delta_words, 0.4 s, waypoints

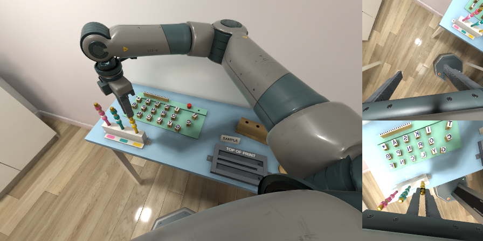R -197 436 369, 0 100 0, 68 0 -73, 15. L -554 262 114, 0 100 0, 94 0 35, 128. Base. Camera 651, 0 80 60, 100 0 0

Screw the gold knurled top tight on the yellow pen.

R right 1 up 1 away 1 cw 58 close 4 L right 0 B500500500
